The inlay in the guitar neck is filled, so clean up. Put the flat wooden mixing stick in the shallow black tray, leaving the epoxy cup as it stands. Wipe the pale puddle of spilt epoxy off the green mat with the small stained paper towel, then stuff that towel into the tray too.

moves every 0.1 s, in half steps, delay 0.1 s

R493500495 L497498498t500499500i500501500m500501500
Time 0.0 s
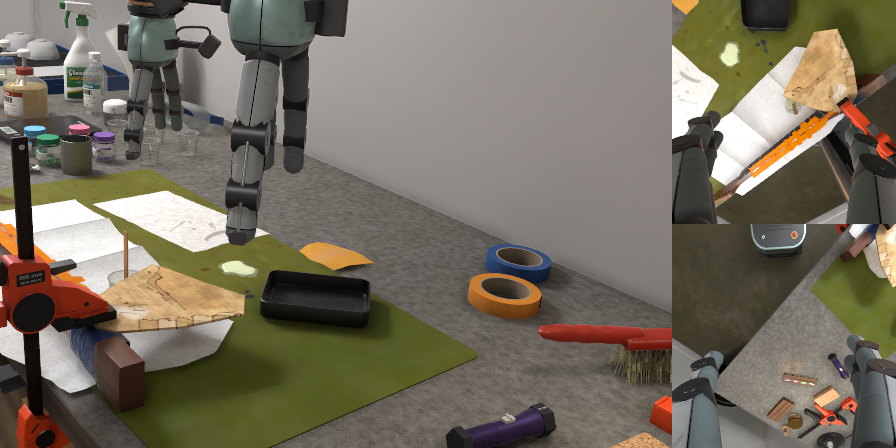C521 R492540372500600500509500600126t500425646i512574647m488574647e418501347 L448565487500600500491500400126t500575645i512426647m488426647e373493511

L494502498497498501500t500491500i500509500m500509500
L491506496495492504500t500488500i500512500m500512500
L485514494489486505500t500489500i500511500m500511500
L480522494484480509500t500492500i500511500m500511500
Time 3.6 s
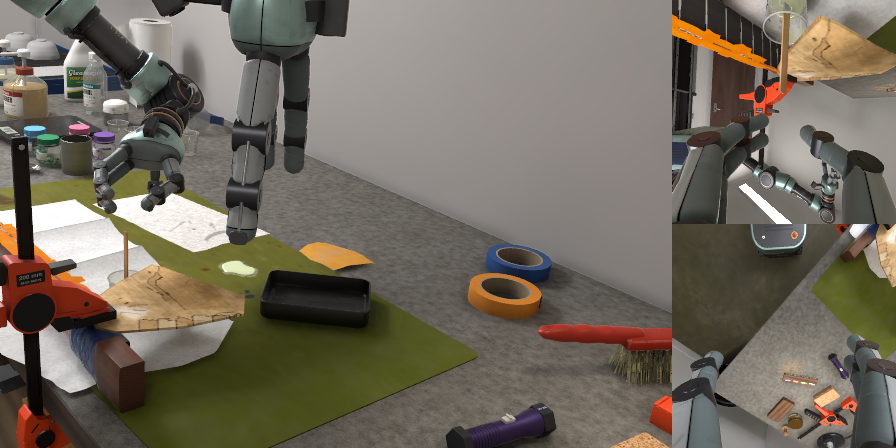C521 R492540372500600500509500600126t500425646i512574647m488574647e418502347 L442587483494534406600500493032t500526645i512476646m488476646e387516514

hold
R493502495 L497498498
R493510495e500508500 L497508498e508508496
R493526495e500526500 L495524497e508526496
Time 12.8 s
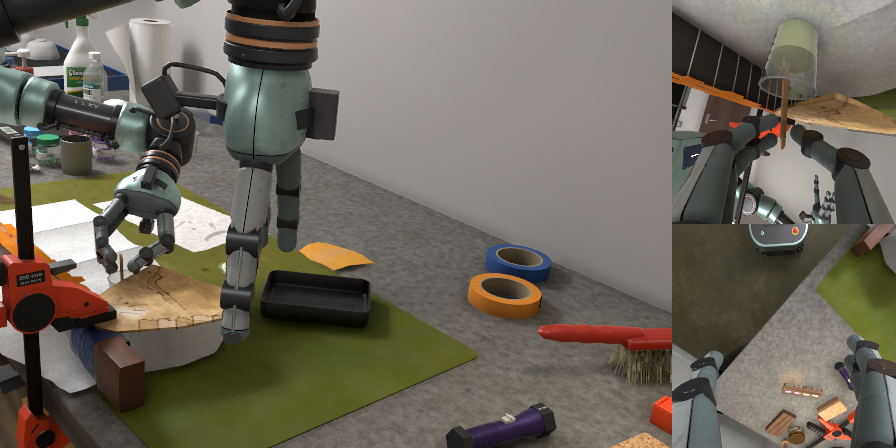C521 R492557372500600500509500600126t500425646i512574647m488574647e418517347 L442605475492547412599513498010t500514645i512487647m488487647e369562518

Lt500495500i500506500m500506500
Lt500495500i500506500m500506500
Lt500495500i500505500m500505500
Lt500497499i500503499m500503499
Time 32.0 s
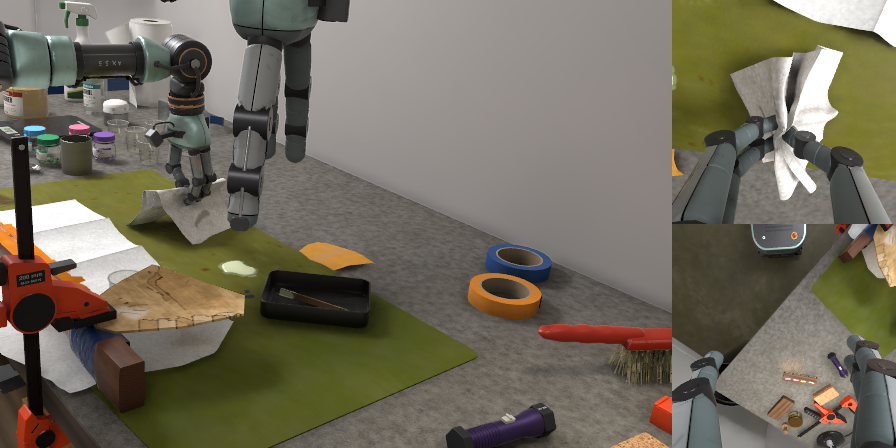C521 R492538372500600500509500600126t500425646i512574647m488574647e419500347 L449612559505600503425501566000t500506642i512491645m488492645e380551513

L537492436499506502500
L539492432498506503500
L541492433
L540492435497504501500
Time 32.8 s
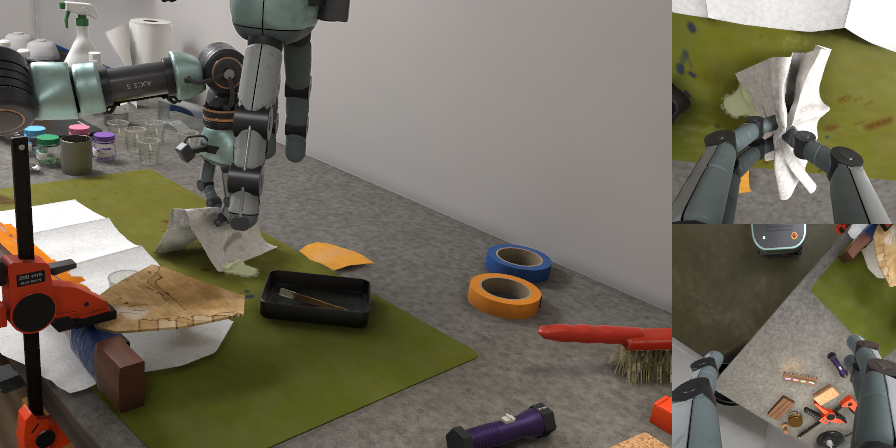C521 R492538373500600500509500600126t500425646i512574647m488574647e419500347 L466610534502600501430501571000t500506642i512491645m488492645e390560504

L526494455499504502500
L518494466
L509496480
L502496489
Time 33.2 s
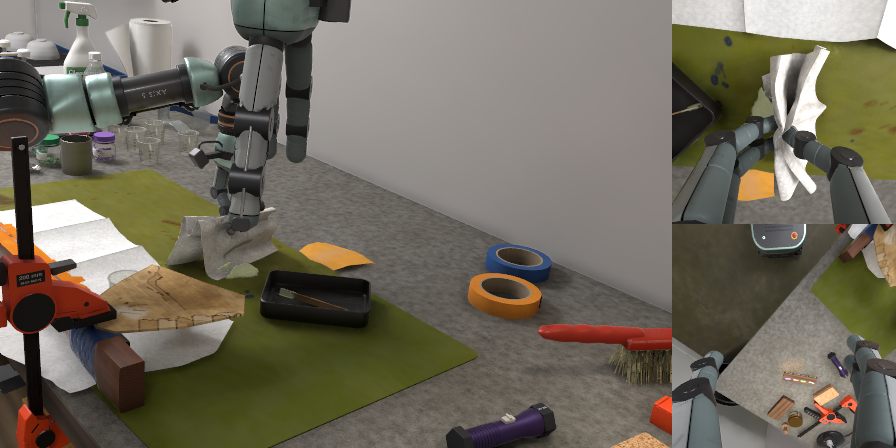C521 R492538372500600500509500600126t500425646i512574647m488574647e419500347 L471609526500600500432500573000t500506642i512491645m488492645e397563498

hold
L497496498
hold
hold
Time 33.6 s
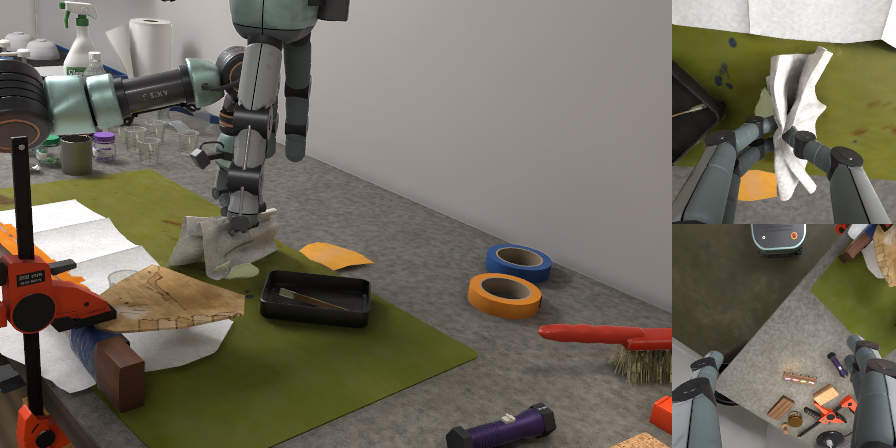C521 R492538373500600500509500600126t500425646i512574647m488574647e419500347 L472609525500600500432500573000t500506642i512491645m488492645e398563498

hold
hold
L497498501
hold
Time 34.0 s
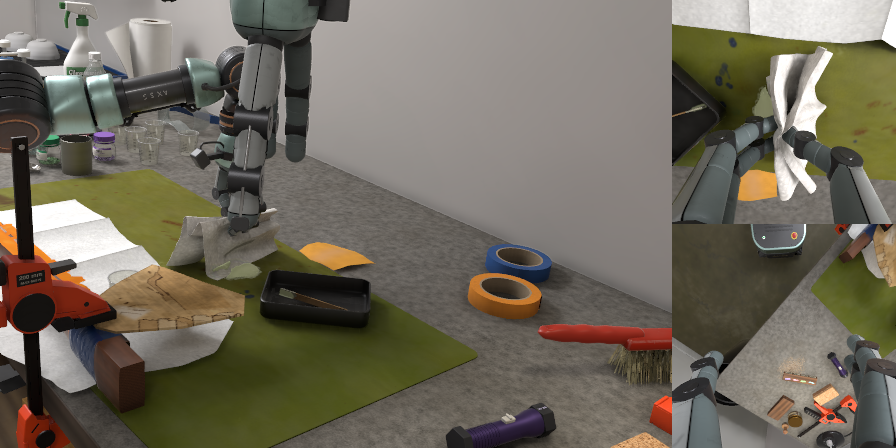C521 R492538373500600500509500600126t500425646i512574647m488574647e419500347 L472609525500600500432501573000t500506642i512491645m488492645e398563498

hold
hold
hold
L498502496
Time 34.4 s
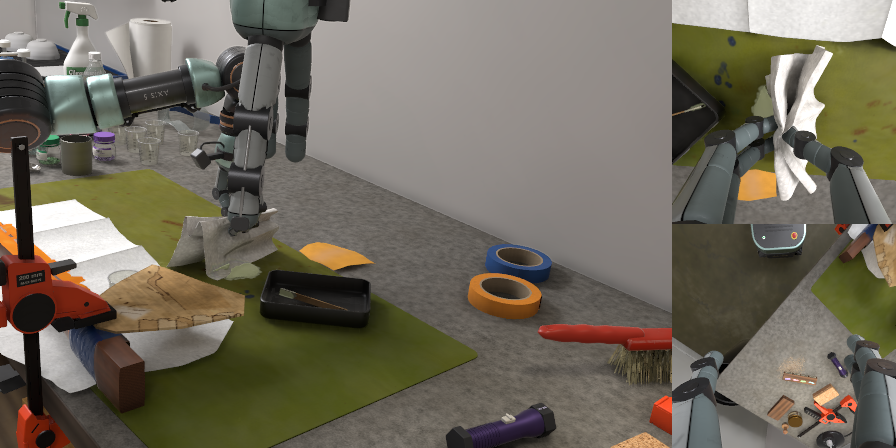C521 R492538373500600500509500600126t500425646i512574647m488574647e419500347 L472609525500600500432501573000t500506642i512491645m488492645e398563498

L500508493
L503516488
L507520486
L509524484
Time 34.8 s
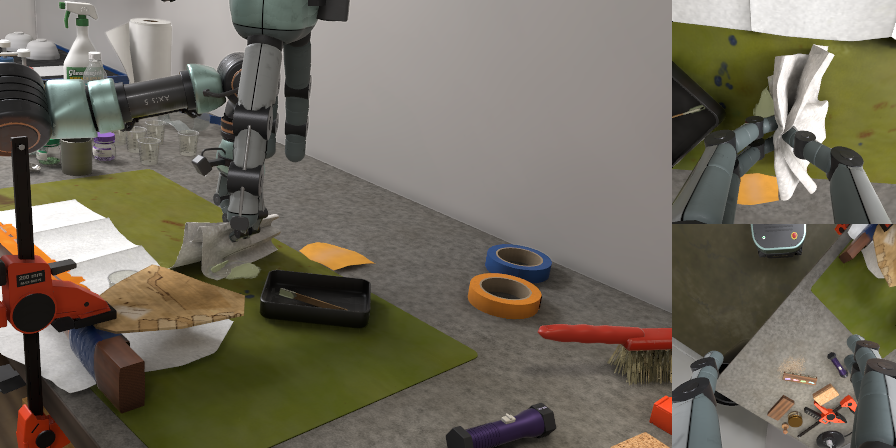C521 R492538373500600500509500600126t500425646i512574647m488574647e419500347 L473611524501600500432501573000t500506642i512491645m488492645e398564497

L509524487
L510526485
L507526486
L509524484
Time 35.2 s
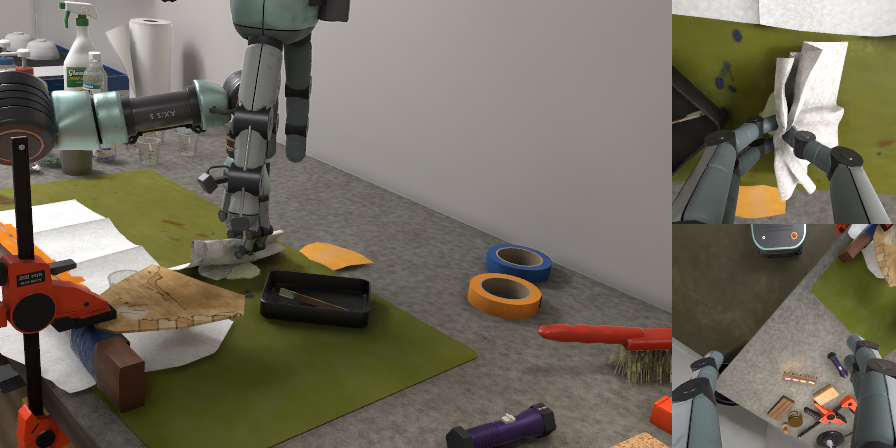C521 R492538372500600500509500600126t500425646i512574647m488574647e419500347 L476618521500600500432500573000t500506642i512491645m488492645e401566493

L509524487
L507518490
L503510495
L500502500
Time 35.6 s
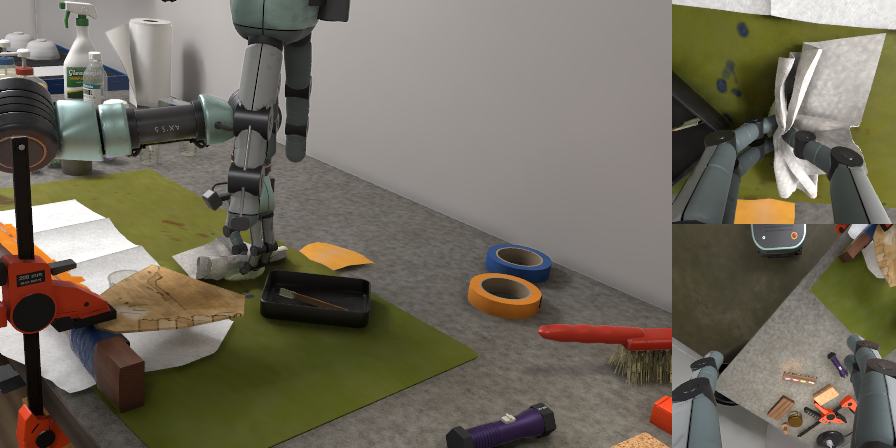C521 R492538372500600500509500600126t500425646i512574647m488574647e419500347 L478623519500600500432501573000t500506642i512491645m488492645e403568490

L498498503
L493496503
L491496503
L490498500
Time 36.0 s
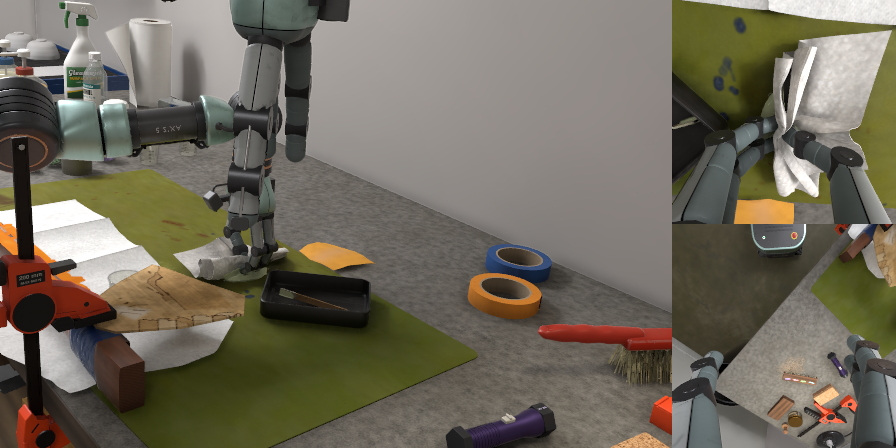C521 R492538372500600500509500600126t500425646i512574647m488574647e419500347 L478623520500600500432501573000t500506642i512491645m488492645e403567490

L489498498
L490496493
L492496490
L496496488
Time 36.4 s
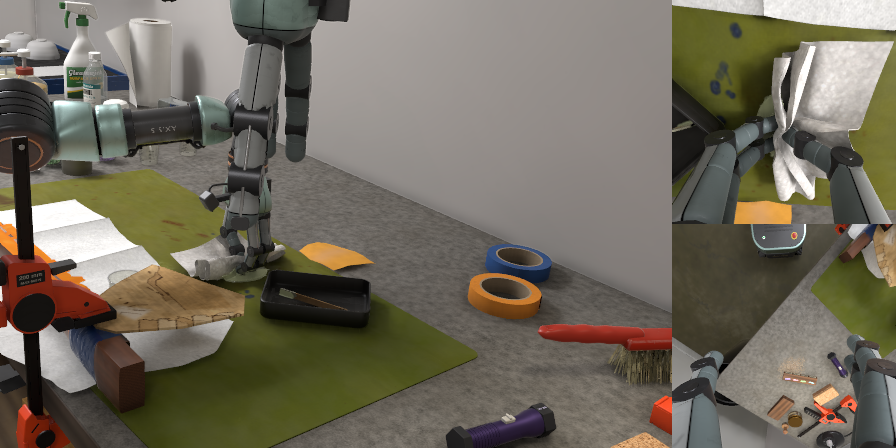C521 R492538373500600500509500600126t500425646i512574647m488574647e419500347 L476623520501600500432500573000t500506642i512491645m488492645e401568491

L501498488
L506498492
L508496496
L507496500
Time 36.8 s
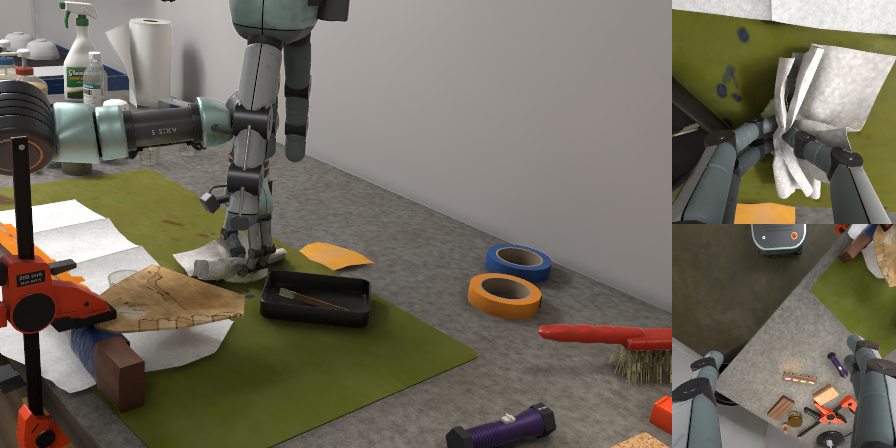C521 R492538373500600500509500600126t500425646i512574647m488574647e419500347 L477623518500600500432501573000t500506642i512491645m488492645e402569490

L507496505
L500498507
L496496509
L492496509
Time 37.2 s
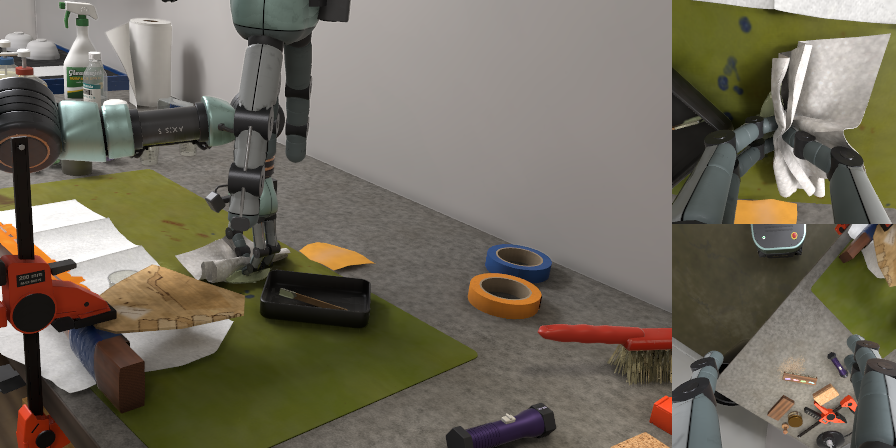C521 R492538372500600500509500600126t500425646i512574647m488574647e419500347 L479623519500600500432501573000t500506642i512491645m488492645e404567489

L488496507
L484498499
Re494492501 L482496495
L485496490
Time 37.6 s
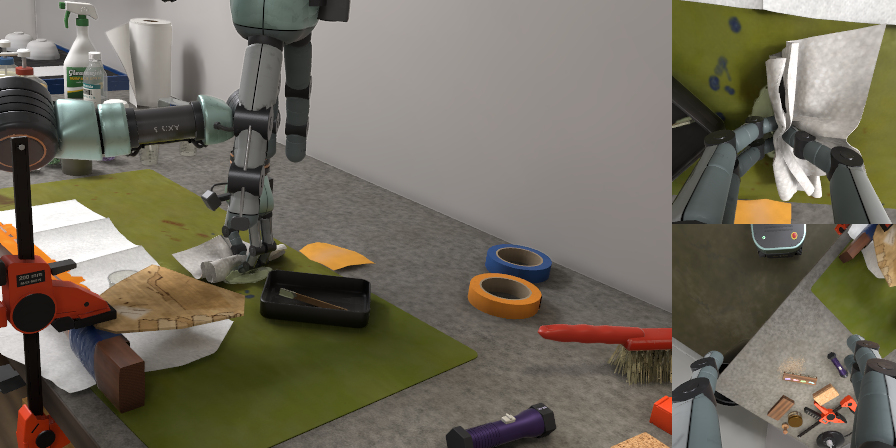C521 R492538373500600500509500600126t500425646i512574647m488574647e419500347 L477623520501600500432501573000t500506642i512491645m488492645e403567491

L490496486
L499498484
L506498485
L511498488
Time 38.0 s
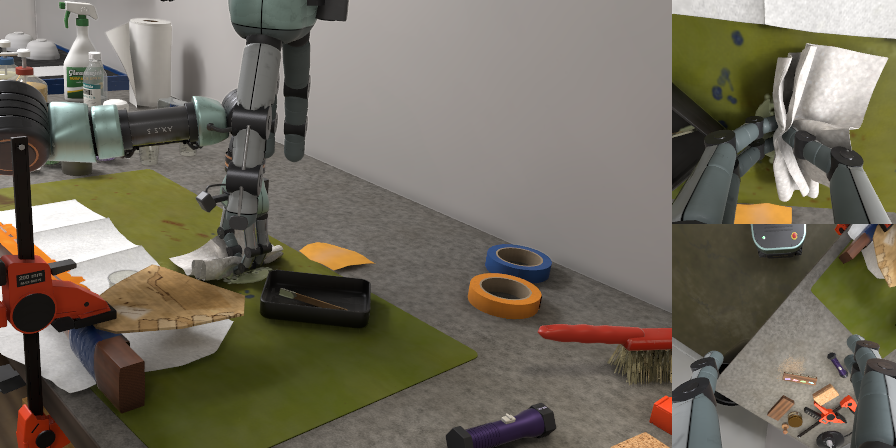C521 R492538373500600500509500600126t500425646i512574647m488574647e418499347 L476623518501600500432500573000t500506642i512491645m488492645e400569491

L512496493
L511496502
L509496508
L504498512
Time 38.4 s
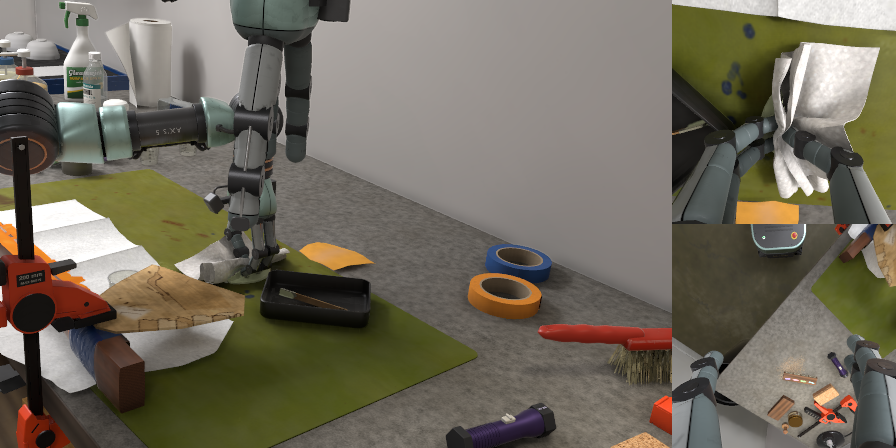C521 R492538372500600500509500600126t500425646i512574647m488574647e419500347 L479623518500600500432500573000t500506642i512491645m488492645e403568489

L498496513
L488496514
L483496510
L479498503
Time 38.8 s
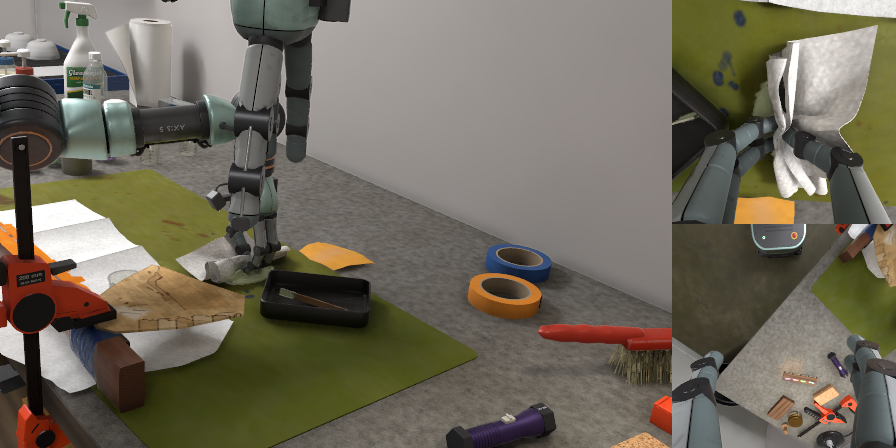C521 R492538372500600500509500600126t500425646i512574647m488574647e419500347 L478623521500600500432501573000t500506642i512491645m488492645e405566490

L479496495
L483496486
L487498479
L496498478
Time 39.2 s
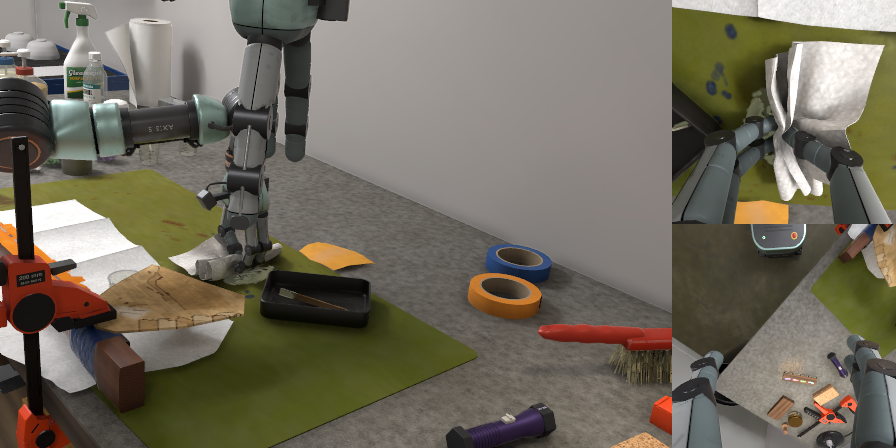C521 R492538373500600500509500600126t500425646i512574647m488574647e419500347 L475623520501600500432500573000t500506642i512491645m488492645e400568492

L506496480
L515496486
L517498492
L518496502
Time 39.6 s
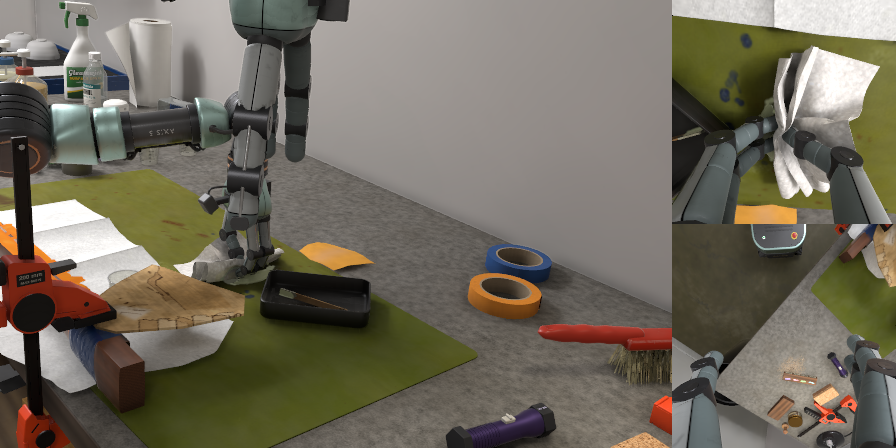C521 R492538372500600500509500600126t500425646i512574647m488574647e419500347 L477623517500600500432500573000t500506642i512491645m488492645e401569490

L512496511
L504496515
L496496519
L488496518
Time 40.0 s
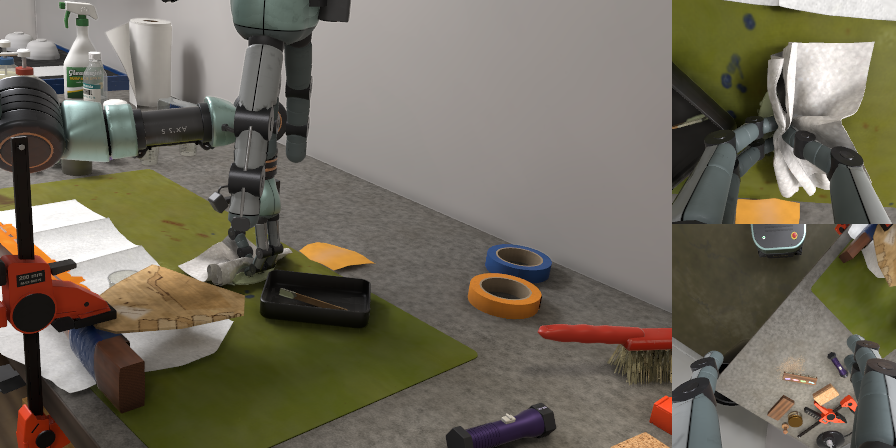C521 R492538372500600500509500600126t500425646i512574647m488574647e419500347 L480623519500600500432501573000t500506642i512491645m488492645e405567488

L479496513
L474498502
L476498496
L483498493
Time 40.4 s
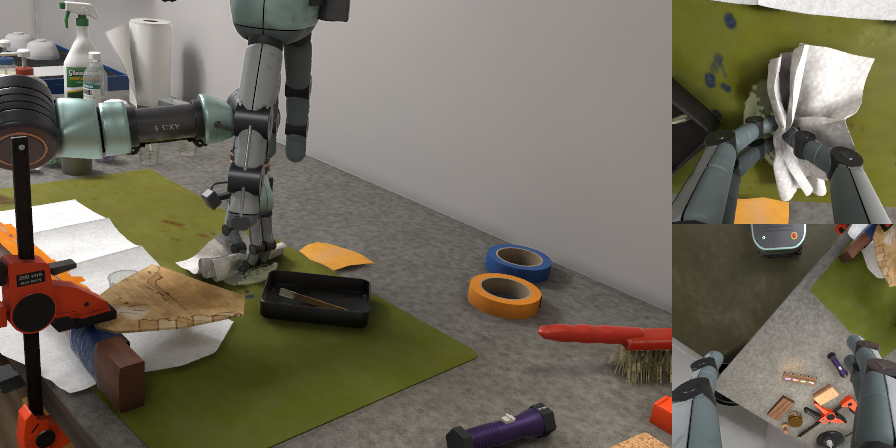C521 R492538373500600500509500600126t500425646i512574647m488574647e419500347 L477623522501600500432501573000t500506642i512491645m488492645e403567491

hold
hold
hold
L493496488
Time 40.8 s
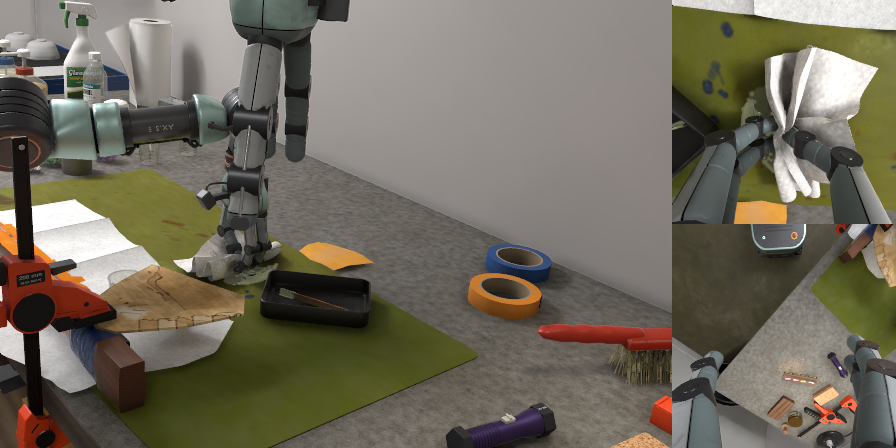C521 R492538372500600500509500600126t500425646i512574647m488574647e419500347 L475623521501600500432501573000t500506642i512491645m488492645e400568492

L492496480
L497496476
L506496477
L516496484
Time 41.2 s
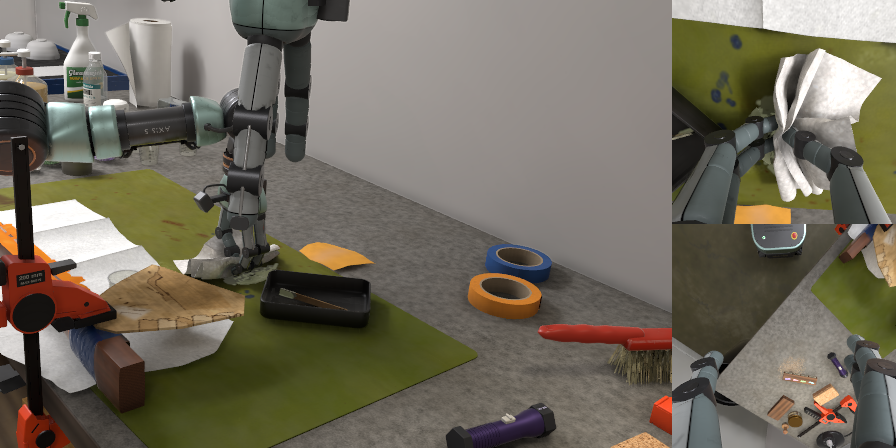C521 R492538373500600500509500600126t500425646i512574647m488574647e419500347 L475623518500600500432500573000t500506642i512491645m488492645e399569492

L520498492
L519498504
L514498512
L503496517
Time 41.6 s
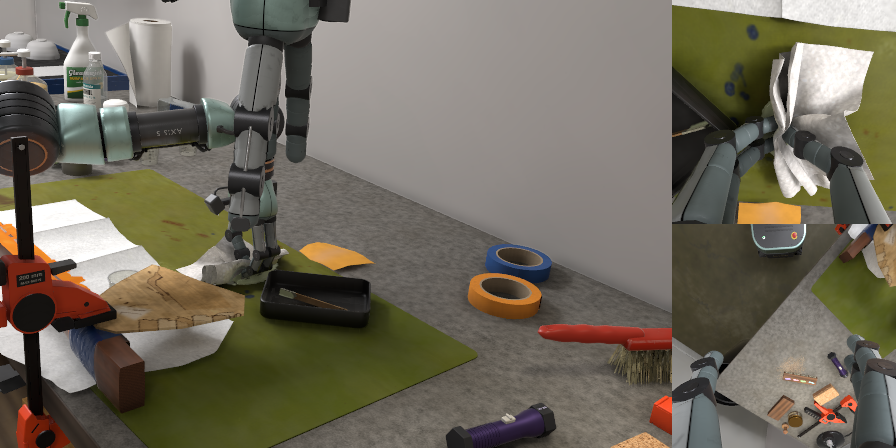C521 R492538372500600500509500600126t500425646i512574647m488574647e419500347 L479623517500600500432501573000t500506642i512491645m488492645e404568489

L495496518
L487496515
L483496510
L479496503
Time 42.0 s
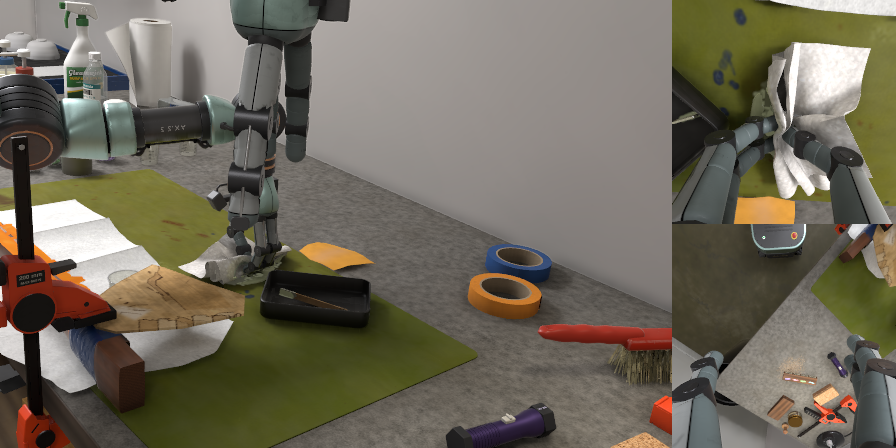C521 R492538373500600500509500600126t500425646i512574647m488574647e419500347 L479623521500600500432501573000t500506642i512491645m488492645e405566489

L479496495
L483498486
L488498482
L498498482
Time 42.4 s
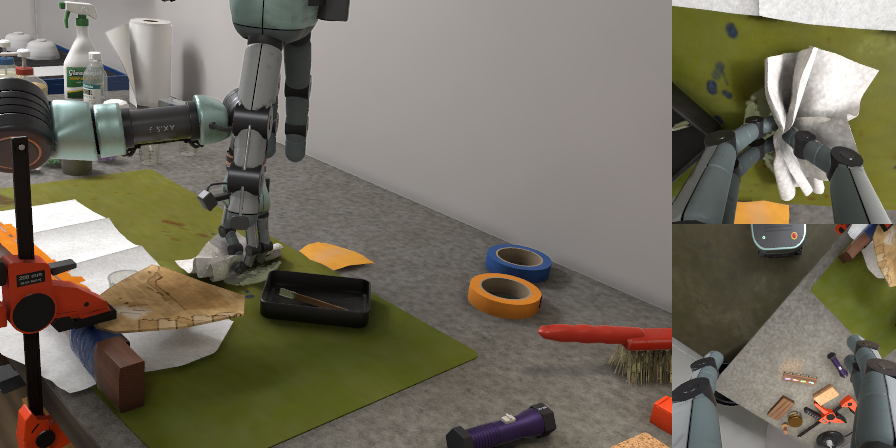C521 R492538373500600500509500600126t500425646i512574647m488574647e419500347 L476623520501600500432501573000t500506642i512491645m488492645e401568492

L504496483
L510496490
L511494495
L507486500
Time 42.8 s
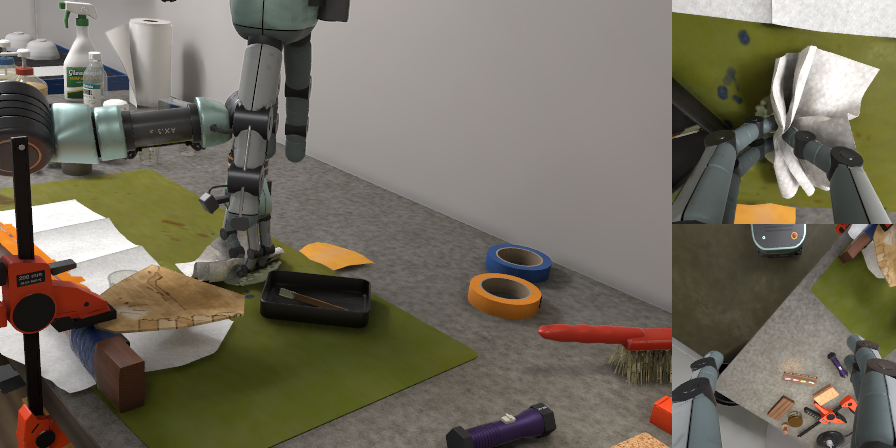C521 R492538372500600500509500600126t500425646i512574647m488574647e419500347 L477623518500600500432500573000t500506642i512491645m488492645e401569490

L504474501
L500458500
L499448497
L504442491
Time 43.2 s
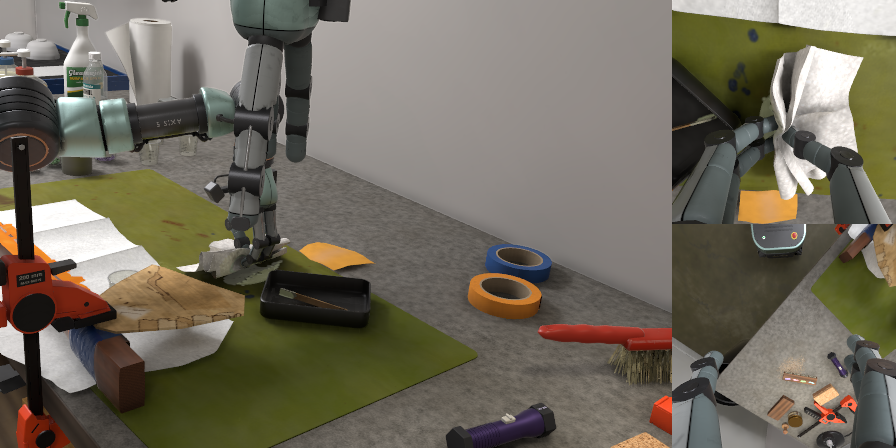C521 R492538373500600500509500600126t500425646i512574647m488574647e419500347 L478618518500600500432500573000t500506642i512491645m488492645e403567490

L514440480
L525440466
L533440459
L526454465
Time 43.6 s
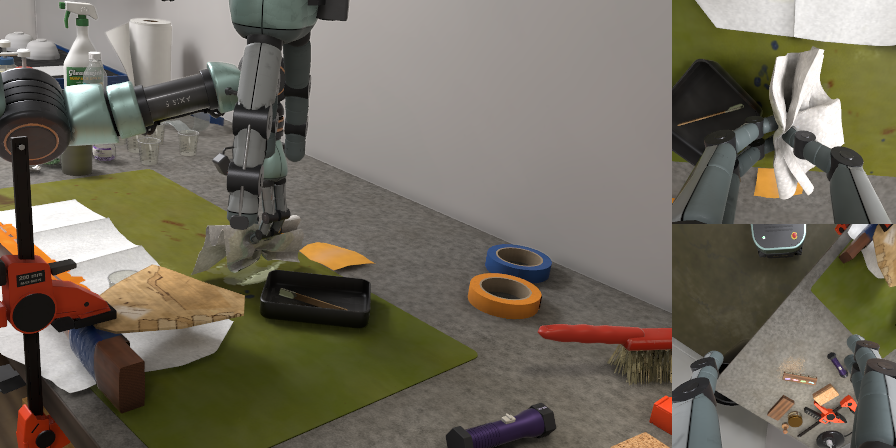C521 R492538373500600500509500600126t500425646i512574647m488574647e419500347 L482607515501600500432501573000t500506642i512491645m488492645e407564489

L518466474
L507482486
hold
hold
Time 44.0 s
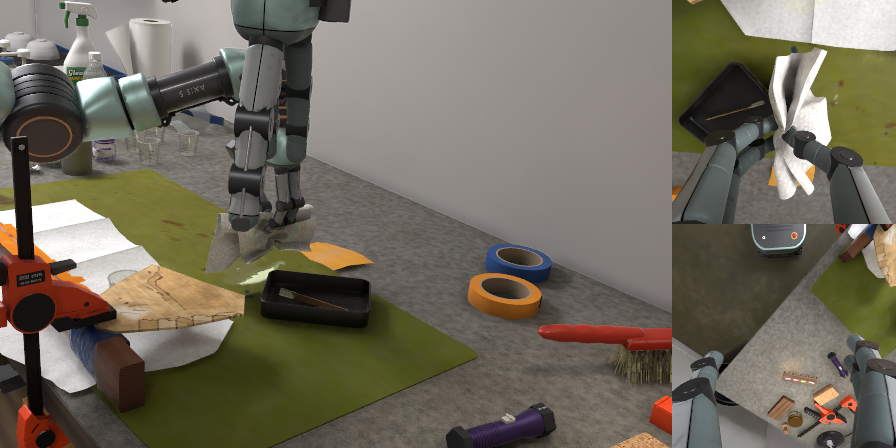C521 R492538372500600500509500600126t500425646i512574647m488574647e419500347 L487600509501600500432500573000t500506642i512491645m488492645e412561485

hold
hold
R492500494
hold
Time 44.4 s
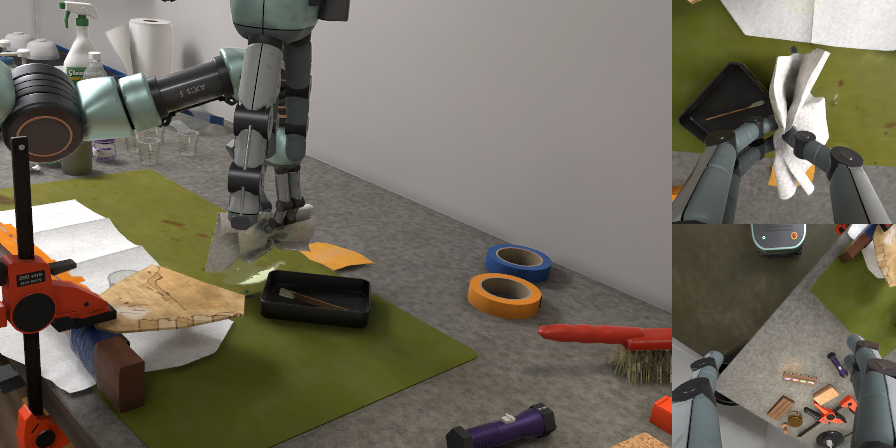C521 R492538373500600500509500600126t500425646i512574647m488574647e419500347 L487600509500600500432500573000t500506642i512491645m488492645e412561485

hold
hold
hold
hold
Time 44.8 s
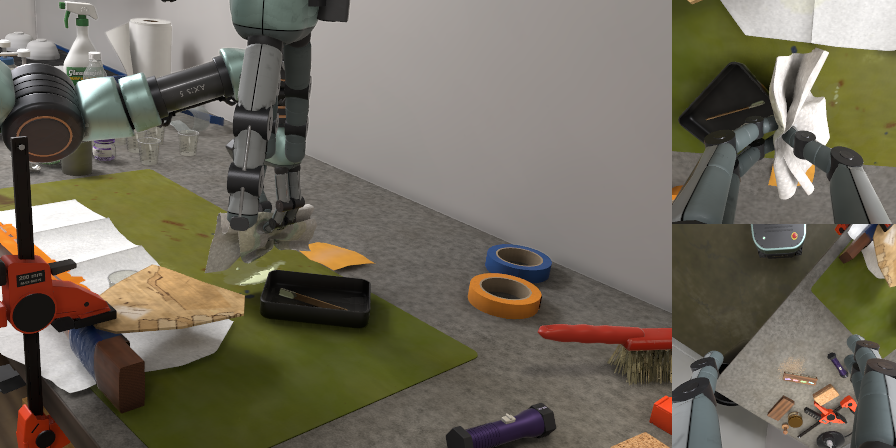C521 R492538372500600500509500600126t500425646i512574647m488574647e419500347 L487601509500600500432501573000t500506642i512491645m488492645e412561485

hold
hold
hold
hold
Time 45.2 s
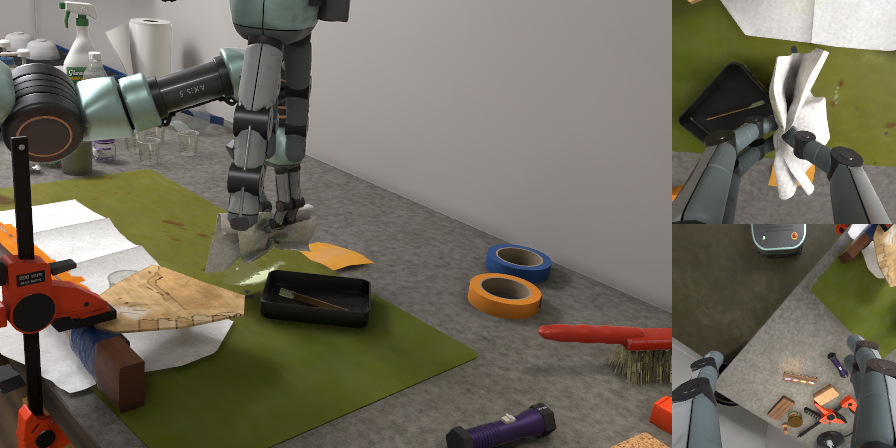C521 R492538372500600500509500600126t500425646i512574647m488574647e419500347 L487601509500600500432500573000t500506642i512491645m488492645e412561485

hold
hold
hold
hold
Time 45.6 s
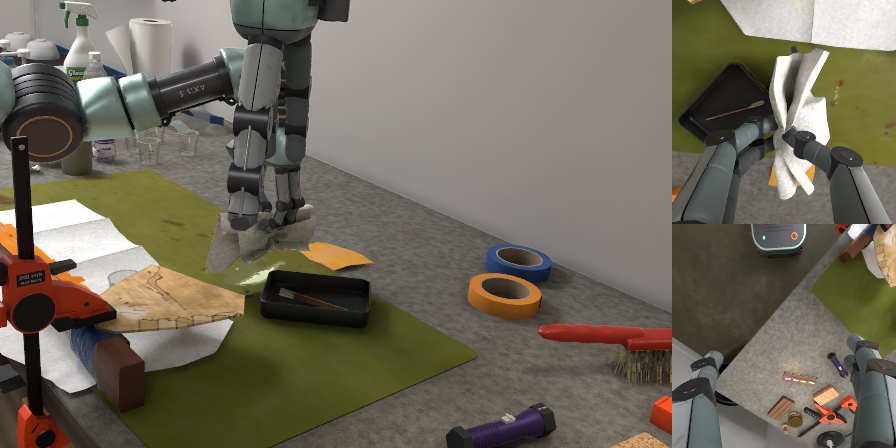C521 R492538372500600500509500600126t500425646i512574647m488574647e419500347 L487601509500600500432500573000t500506642i512491645m488492645e412561485

hold
hold
hold
hold
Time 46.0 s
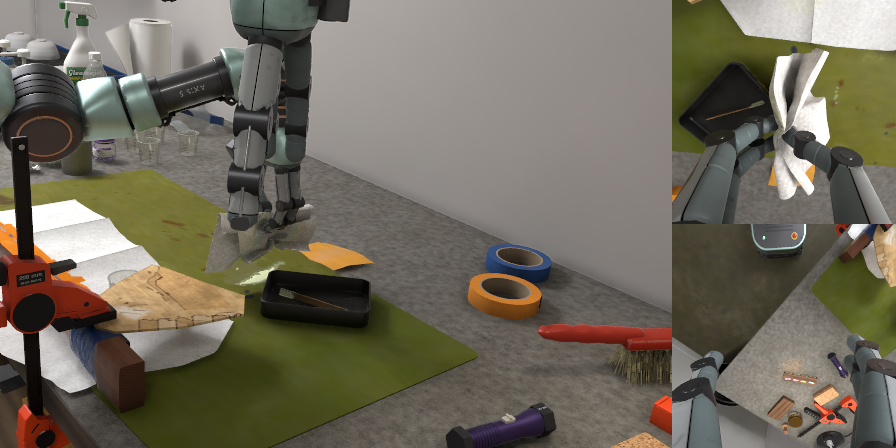C521 R492538372500600500509500600126t500425646i512574647m488574647e419500347 L487601509500600500432500573000t500506642i512491645m488492645e412561485

hold
hold
hold
hold
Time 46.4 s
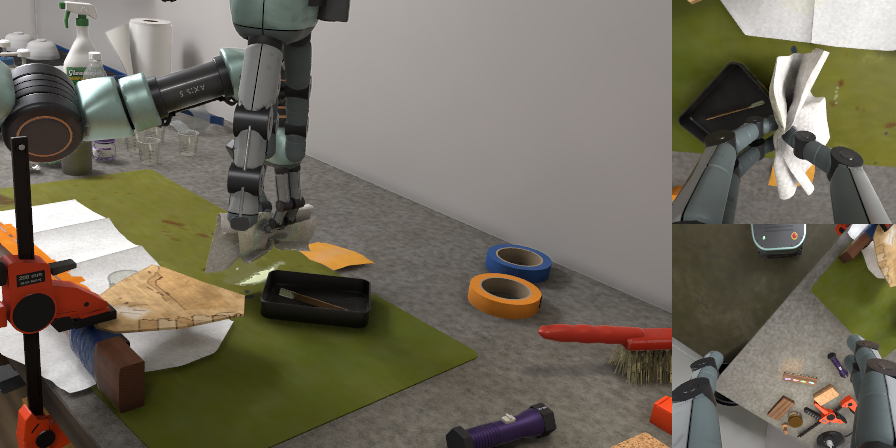C521 R492538372500600500509500600126t500425646i512574647m488574647e419500347 L487601509500600500432500573000t500506642i512491645m488492645e412561485

hold
hold
hold
hold
